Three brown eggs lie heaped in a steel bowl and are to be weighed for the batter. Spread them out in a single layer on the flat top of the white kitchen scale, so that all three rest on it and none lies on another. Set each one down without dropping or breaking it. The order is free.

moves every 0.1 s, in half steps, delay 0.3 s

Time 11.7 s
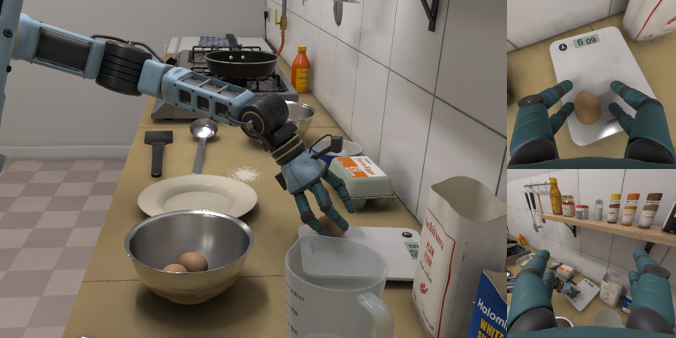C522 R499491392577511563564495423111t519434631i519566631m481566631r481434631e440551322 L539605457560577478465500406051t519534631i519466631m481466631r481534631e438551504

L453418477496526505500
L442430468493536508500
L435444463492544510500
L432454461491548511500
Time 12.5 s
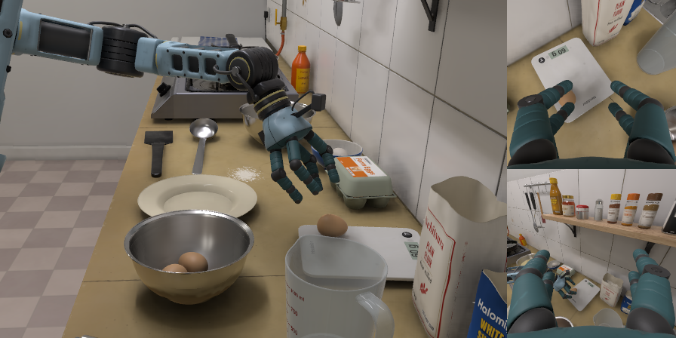C522 R499491392577511563564495423111t519434631i519566631m481566631r481434631e440551322 L526585449547578459441493420052t519534631i519466631m481466631r481534631e436545513

L425480456489550511500
L426484455489550511500
L424486454489550511500
L424488454490550513500
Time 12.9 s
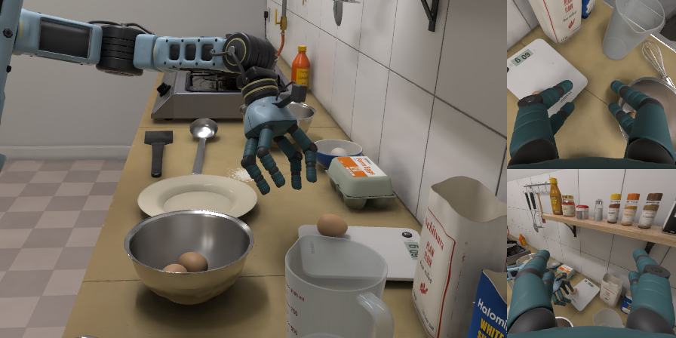C522 R499491392577511563564495423111t519434631i519566631m481566631r481434631e440551322 L514581442527578444422485440052t519534631i519466631m481466631r481534631e435544515

L424492454490550513500
L426496455491550511500
L425498452491550511500
L423500451491550511500
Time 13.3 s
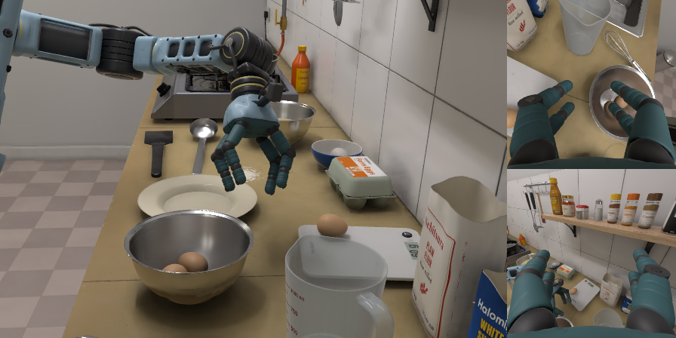C522 R499491392577511563564495423111t519434631i519566631m481566631r481434631e440551322 L500578433503576435409476468052t519534631i519466631m481466631r481534631e435546513

L418504447491548511500
L415510448491542511500
L424522454494530509500
L439528464
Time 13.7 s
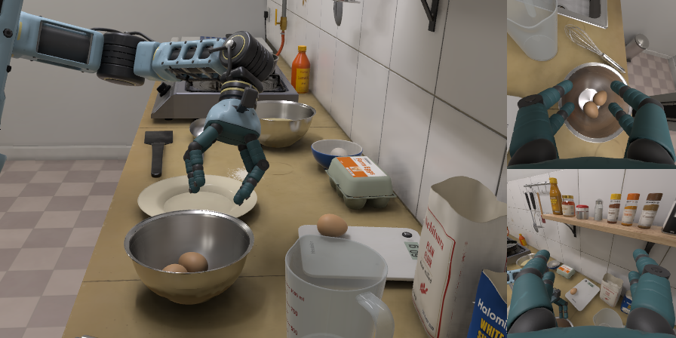C522 R499491392577511563564495423111t519434631i519566631m481566631r481434631e440551322 L488578426482572433405470492052t519534631i519466631m481466631r481534631e437548509

L463524480
L481514492
hold
hold
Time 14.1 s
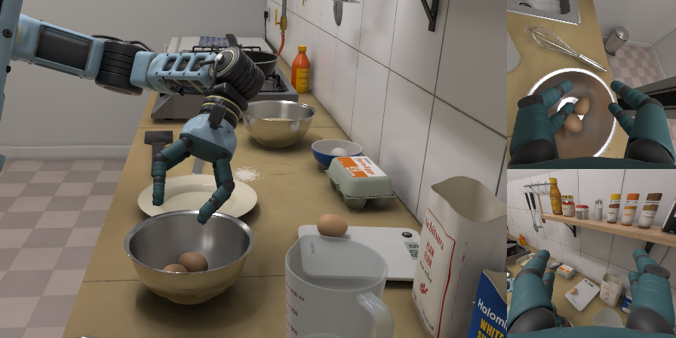C522 R498491392577511563564495423111t519434631i519566631m481566631r481434631e440551322 L476582418468569435407466509052t519534631i519466631m481466631r481534631e437552506

hold
L496530498
L494562498
L493590497501500498500
L494600498503500499500
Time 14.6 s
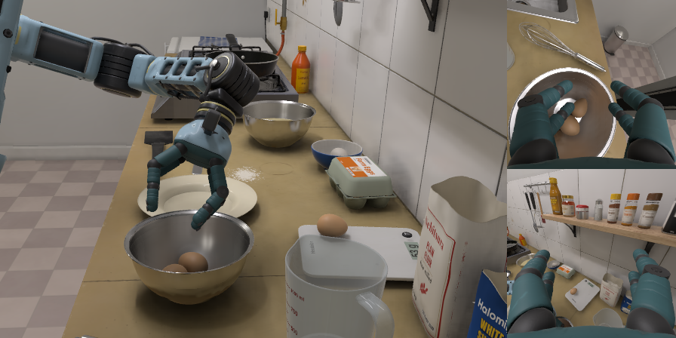C522 R499491392577511563564495423111t519434631i519566631m481566631r481434631e440551322 L475583418468569435407465509052t519534631i519466631m481466631r481534631e437552506

L494596498
L496584500
L497564501
L497546501t500494500i500506500m500506500r500494500
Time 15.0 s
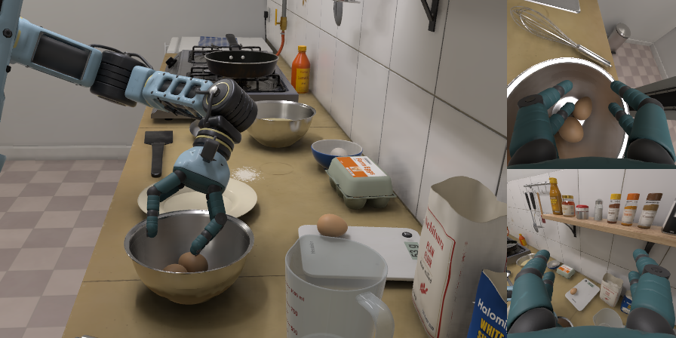C522 R499491392577511563564495423111t519434631i519566631m481566631r481434631e440551322 L475595418468570436407466509052t519534631i519466631m481466631r481534631e435557505

L497526501t500488500i500512500m500512500r500488500
L497510501t500488500i500512500m500512500r500488500
Lt500488500i500513500m500513500r500488500
Lt500499499i500502499m500503499r500497499
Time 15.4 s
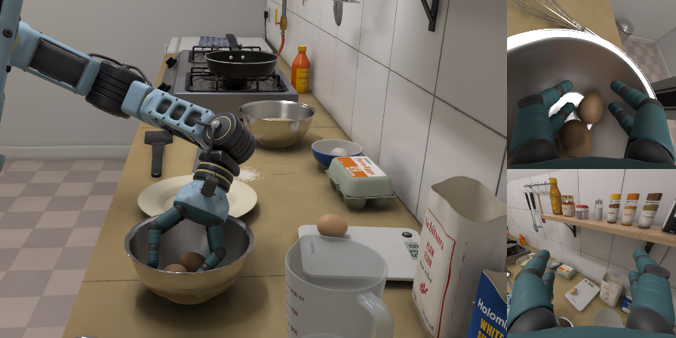C522 R499491392577511563564495423111t519434631i519566631m481566631r481434631e440551322 L474608417468570436407465509050t519533631i519467631m481467631r481533631e434561502

Lt500499498i500504498m500508497r500491497
Lt500497497i500508496m500514495r500486495
Lt500494498i500510496m500516495r500483495
Lr500484496
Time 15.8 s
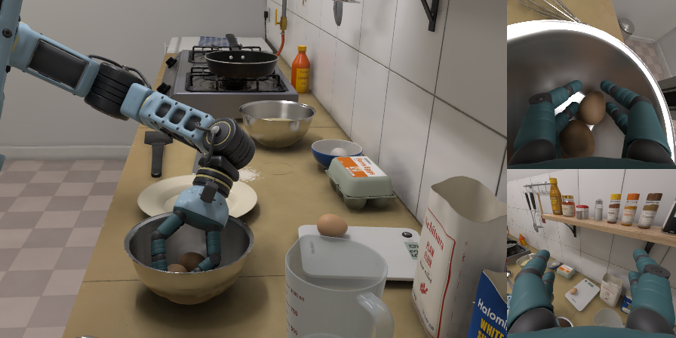C522 R498491392577511563564495423111t519434631i519566631m481566631r481434631e440551322 L474609418468570436407466509023t519520631i519480631m481474632r481528632e433562502

hold
L497492501i500501500
L497476501
L499454502
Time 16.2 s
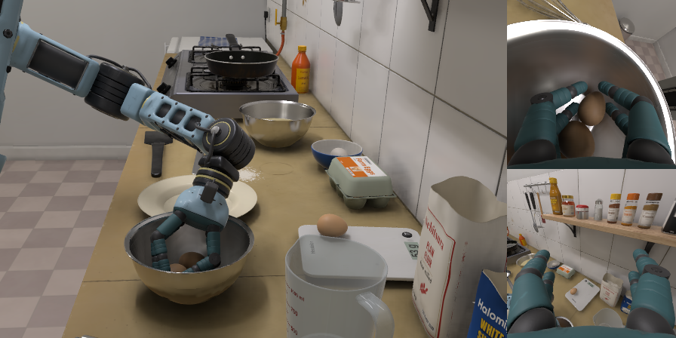C522 R499491392577511563564495423111t519434631i519566631m481566631r481434631e440551322 L474609417468570436407466509011t519515628i519488627m481474631r481527631e433562502

L505430504
L516414509499494497500
L534406518500484494500
L549414529503472488500
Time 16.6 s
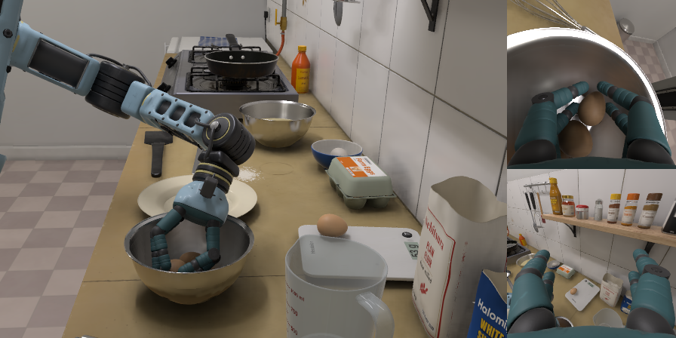C522 R499491392577511563564495423111t519434631i519566631m481566631r481434631e440551322 L474605418468570436406466509010t519515628i519489627m481474631r481527631e434560503

L559432535503464486500
L565450537502458484500
L567466538503456482500
L568474539503456482500
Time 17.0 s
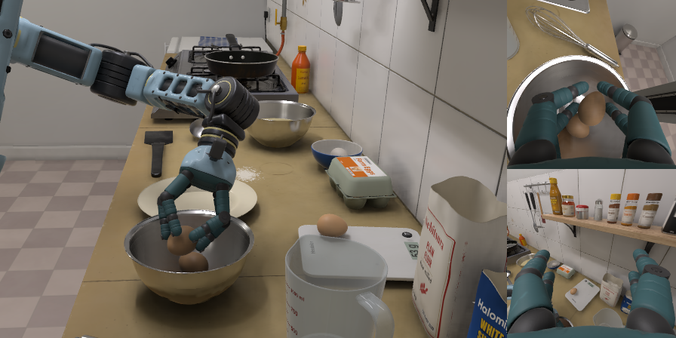C522 R499491392577511563564495423111t519434631i519566631m481566631r481434631e440551322 L481590420478572434405470499010t519515628i519489627m481474631r481527631e435554508

L568480539503456482500
L570486539503456482500
L570488539503456482500
L570492539503456482500
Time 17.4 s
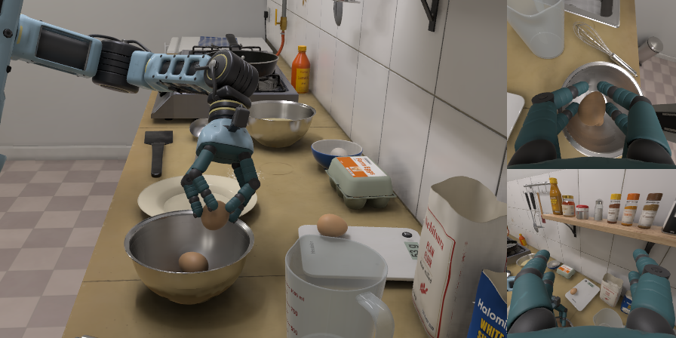C522 R499491392577511563564495423111t519434631i519566631m481566631r481434631e440551322 L491585426499574433405478477010t519515628i519489627m481474631r481527631e434551512

L571494538503456482500
L571498538504456480500
L571500538504454480500e504488502
L571502538503454482500
